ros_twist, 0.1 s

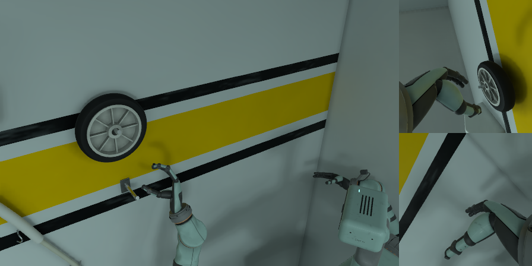R 405 -354 1387, 42 90 9, 89 -39 -25, 81, tips 13 -10 103, 18 89 104, 3 90 105. L 411 430 1697, 58 68 44, 7 50 -86, 55, tips 13 -6 105, 18 -73 106, 4 -73 105. Camera -312 751 2251, 73 -49 -47, -55 -83 0

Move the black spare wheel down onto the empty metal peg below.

right_twist: {linear: {x: 0.000, y: 0.000, z: 0.000}, angular: {x: 0.00, y: 0.00, z: 0.00}}
right_gripper: {position: 0.081}
right_thumb: {thumb_x: 0.000, thumb_y: 0.000, thumb_z: 0.000}
right_index: {index_x: 0.000, index_y: 0.000, index_z: 0.000}
right_middle: {middle_x: 0.000, middle_y: 0.000, middle_z: 0.000}
left_twist: {linear: {x: 0.080, y: -0.013, z: -0.013}, angular: {x: 0.70, y: 0.85, z: 0.50}}
left_gripper: {position: 0.056}
left_thumb: {thumb_x: 0.000, thumb_y: 0.000, thumb_z: 0.000}
left_index: {index_x: 0.000, index_y: 0.000, index_z: 0.000}
left_middle: {middle_x: 0.000, middle_y: 0.000, middle_z: 0.000}
